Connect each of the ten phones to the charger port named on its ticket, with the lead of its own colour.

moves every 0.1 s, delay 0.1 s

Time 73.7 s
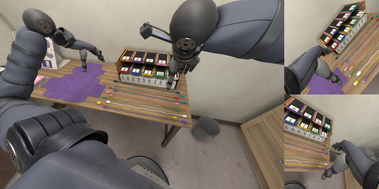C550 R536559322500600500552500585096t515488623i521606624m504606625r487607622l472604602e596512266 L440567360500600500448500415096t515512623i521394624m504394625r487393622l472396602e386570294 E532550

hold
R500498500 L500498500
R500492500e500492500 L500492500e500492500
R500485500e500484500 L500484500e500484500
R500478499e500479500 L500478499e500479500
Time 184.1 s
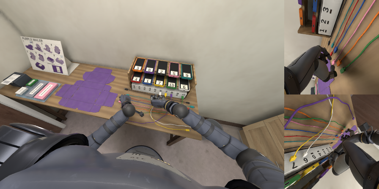C555 R528634342491520597417553481000t521544580i517547624m506543574r490541566l478538559e610609249 L467657339444581517481507402010t518471606i518435607m506456574r490460566l478461559e430628253 E514555

L502516499
L501515499500501500500
L501513500
L500511499
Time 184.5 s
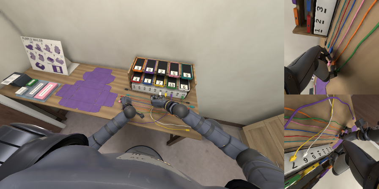C555 R528634342491520597417553481000t521544580i517547624m506543574r490541566l478538559e610609249 L468663339444581518479507402010t517470606i518435607m506456574r490460566l478461559e430628252 E514555

L499510499
Lt505502502
Lt505503503
Lt506503503
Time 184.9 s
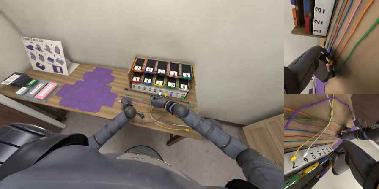C555 R528634343491520598417553481000t521544580i517547624m506543574r490541566l478538559e610609249 L468664340444581518479507402008t513469604i518435607m506456574r490460566l478461559e431628253 E514555

Lt507503503
L498509500t508504504
L498511500
Lt510504504
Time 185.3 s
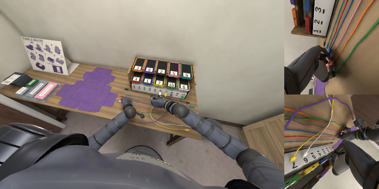C555 R528634343491520598417553481000t521544580i517547624m506543574r490541566l478538559e610609249 L468664340444581518479507402009t513469604i518435607m506456574r490460566l478461559e431628253 E514555

hold
Lt511505504
Lt512505504
Lt514507504i499498500
L500509498t515507504
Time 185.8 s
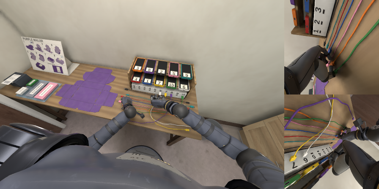C555 R528634343491520598417553481000t521544580i517547624m506543574r490541566l478538559e610609249 L468664340444581518479507402009t513470605i518435607m506456574r490460566l478461559e431628253 E514555

L503508497t516507504
R500501502 L509508495t516507503
L513508493t516506503
L515509492
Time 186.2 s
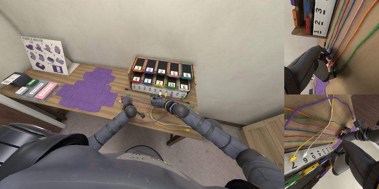C555 R528634342491520598417553481000t521544580i517547624m506543574r490541566l478538559e610609249 L470663340444581518479507402013t515473607i517433608m506456574r490460566l478461559e433628253 E514555

L515510492
L515507494t508503501
L514505495t507503501e508502501
L509496496e503501502
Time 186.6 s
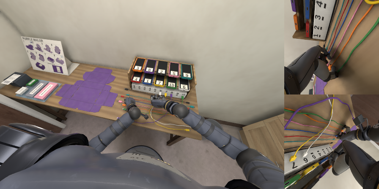C555 R528634343491520598417553481000t521544580i517547624m506543574r490541566l478538559e610609249 L475664338444581518479507402015t520475607i517433608m506456574r490460566l478461559e437629253 E514555

L501486498t506502502
L488484502t502500501
L477487505t494497499
L475493505t492497498
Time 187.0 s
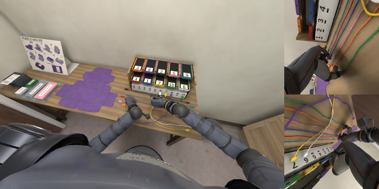C555 R528634342491520597417553481000t521544580i517547624m506543574r490541566l478538559e610609249 L475659337444581518479507402017t526477609i517433608m506456574r490460566l478461559e436629253 E514555

L480496504t493497498
L490498503
hold
L500500500
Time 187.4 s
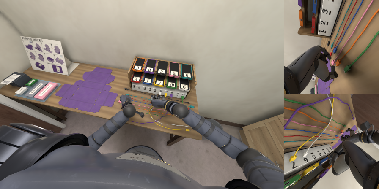C555 R528634342491520597417553481000t521544580i517547624m506543574r490541566l478538559e610609249 L468657339444581518479507402013t518473606i517433608m506456574r490460566l478461559e430628252 E514555

hold
hold
hold
L500507500500501500500
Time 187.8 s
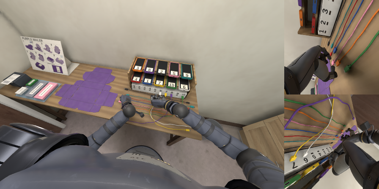C555 R528634342491520597417553481000t521544580i517547624m506543574r490541566l478538559e610609249 L468657339444581518479507402013t517473606i517433608m506456574r490460566l478461559e430628252 E514555

L500515500500502500500
L499517500
L499515500500501500500
L500512500
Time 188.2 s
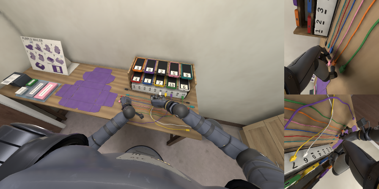C555 R528634342491520597417553481000t521544580i517547624m506543574r490541566l478538559e610609249 L467662339444581519478507403013t517473606i517433608m506456574r490460566l478461559e429628252 E514555

L500509500
L500506500
Li500501500
hold
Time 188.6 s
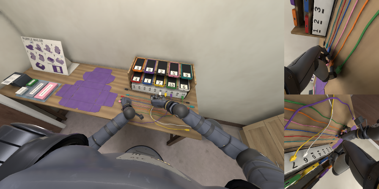C555 R528634343491520598417553481000t521544580i517547624m506543574r490541566l478538559e610609249 L467665339444581519477507403013t516473605i517432608m506456574r490460566l478461559e429628252 E514555

Lt502500502
Lt503500502
L500507500
L499508500t504501502
hold
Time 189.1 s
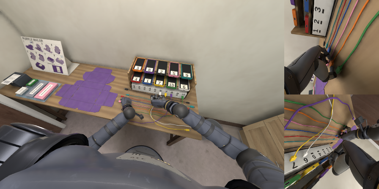C555 R528634343491520598417553481000t521544580i517547624m506543574r490541566l478538559e610609249 L467664340444581519477508403013t515473605i517433608m506456574r490460566l478461559e429628252 E514555

L499508500
Lt505501502
Lt506501503i500501500
Lt504497502i500505500
Lt503496501i501505500
Li501505500
Lt502496500i500500499
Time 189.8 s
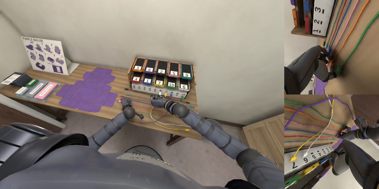C555 R528634343491520598417553481000t521544580i517547624m506543574r490541566l478538559e610609249 L468664340444581519477508403012t515473606i517433608m506456574r490460566l478461559e430628252 E514555

hold
hold
Lt502502501i500502500
Lt503499500i501505499m500500498r500499498l501500499
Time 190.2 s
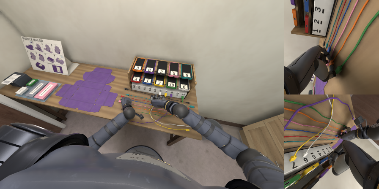C555 R528634343491520598417553481000t521544580i517547624m506543574r490541566l478538559e610609249 L467665340444581520477508403009t515469605i517433607m506456574r490460566l478461559e429628252 E514555

Lt503496499i501508498m500500497r500500497l501500497
Lt503494499m500500497r500500497
Li501507498m500500497r500500497l501500497
Lt502497500i501507498m500500497r500500497
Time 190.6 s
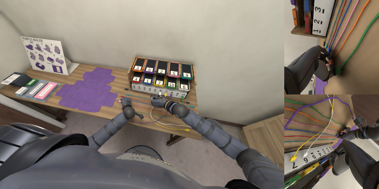C555 R528634342491520598417553481000t521544580i517547624m506543574r490541566l478538559e610609249 L467665340445581520477509403005t516466604i518436606m506456571r490460563l479461557e429628252 E514555

Lm500500497r500500497l501499498
Lt502498500i501507498m500500497r500500497l500500498
Lt502497500i501508498m500500497l500500498
Lm500500497r500499498l500500498
Lm500500497r500499498l500499498
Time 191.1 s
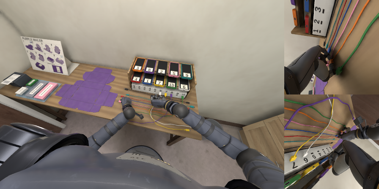C555 R528634342491520598417553481000t521544580i517547624m506543574r490541566l478538559e610609249 L467665340445581520477509403003t516465604i518436606m506456567r490460559l479461553e429628252 E514555

L499503496t502497499m500499498
L499499496m500499498r500499499l500499499
L499496497t501496499i501508498l500499499
L500492499r499499499
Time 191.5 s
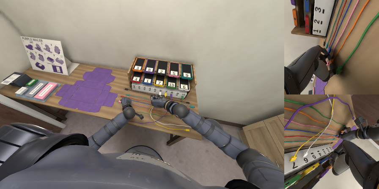C555 R528634342491520597417553481000t521544580i517547624m506543574r490541566l478538559e610609249 L467664339445581519477508403004t518465605i518438607m506455563r490459557l479459551e429628251 E514555

L500490500t500497499i501505498r499499499
L500490500t500499500i500503499r499498499
L500494500m500500501r500499501l500500501
Lm500500502
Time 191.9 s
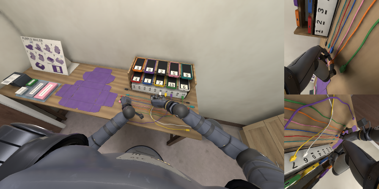C555 R528634342491520597417553481000t521544580i517547624m506543574r490541566l478538559e610609249 L467661339444581519477507403004t518466605i518439608m506455563r490458556l478459551e429628251 E514555

Lt500497499
hold
L500499500500501500500
L501496502500503500500e494498505
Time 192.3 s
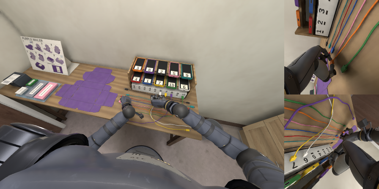C555 R528634342491520597417553481000t521544580i517547624m506543574r490541566l478538559e610609249 L467660339444581519477507403004t518466606i518439608m506455564r490457557l478459552e429628251 E514555

L503493504500507500500
L505488507500511500500
L506484509500515500500
L507481510500517500500
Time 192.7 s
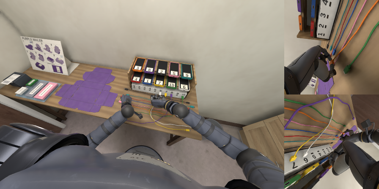C555 R528634342491520597417553481000t521544580i517547624m506543574r490541566l478538559e610609249 L469657341446581524468507406004t517466606i518439608m506455565r490457557l478459552e426626254 E514555

L508482509500519500500
L508484508500519500500
L509487507499519500500i501504498r500500501l501500501
L510491505499518499500
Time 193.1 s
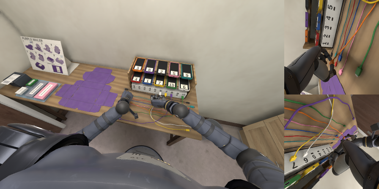C555 R528634342491520597417553481000t521544580i517547624m506543574r490541566l478538559e610609249 L472650345454580538444507417004t517466606i518439608m506455565r490457557l478459552e417622259 E514555

L510493504499518499500t501496499
L510494503499519499500t500497499i500503499
L510495503500519499500i500504499
L510497503500519499500
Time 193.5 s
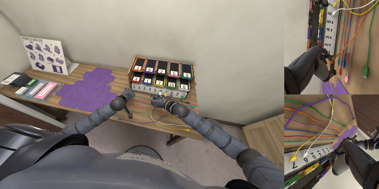C555 R528634342491520597417553481000t521544580i517547624m506543574r490541566l478538559e610609249 L477646347466581547424506435004t518466606i518439608m506455565r490457558l479459553e409617265 E514555

L510499502499519500500r500500499
L511499502499519500500t501496498i501504498
L511500501499518499500t501497498i501503498l500500499
L511500501498518499500t501496498i501504498
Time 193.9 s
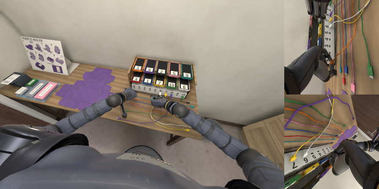C555 R528634342491520597417553481000t521544580i517547624m506543574r490541566l478538559e610609249 L481646349478582554410505456004t517466606i518439608m506455565r490457558l479459553e401609272 E514555

L511500501498519500500t500497499i500503499m500500499r500500499
L511500501499519500500t500496498i500504498
R499501500 L511500501499519499500t500495498i501505498
R495505498 L513501501499519499500t500494497i501506497
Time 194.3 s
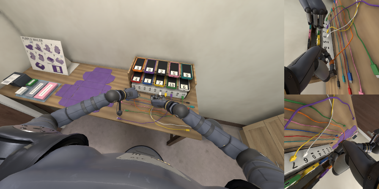C555 R528634342491520597417553481000t521544580i517547624m506543574r490541566l478538559e610609249 L487646349496583556401505485004t518466606i518439608m506455564r490458557l478459552e397601281 E514555

R489511496 L515501502499518500500t500495498i501505498m500500499r500499499
R481519494 L519505503499517500500t501496498i501504498l500499499
R475525495e474520493 L523508505499516500500t501495498i501505498
R474526499500500499500e472519497 L527512510499511500500t500497499i500503498
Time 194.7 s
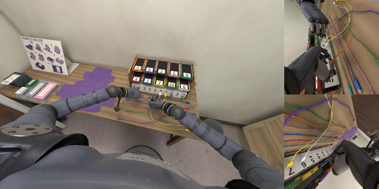C555 R523638341491520598417553481000t521544580i517547624m506543574r490541566l478538559e606612248 L494647350510583555401505511004t518466606i518439608m506455563r490457556l478458551e397595290 E514555

R477524505e474514503 L527514514m500500501r500501501l501501501
R481520510e478509508 L520513517m500500502
R485516513e481505510 L511510519t501496498i501504498
R488512513 L506507519t501497499i501503499
